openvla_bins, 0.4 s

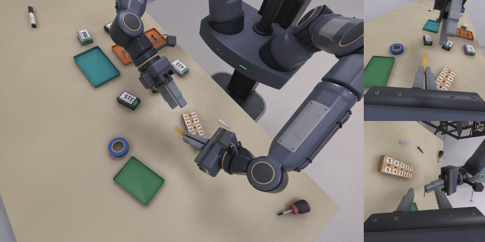R -13 -49 554, 55 79 27, 45 0 -89, 47. L 20 48 557, -70 -28 66, 62 -70 35, 4. Camera 1430, 5 -45 -89

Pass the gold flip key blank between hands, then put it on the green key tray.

108 99 118 128 128 129 143 93 156 122 118 135 71 0
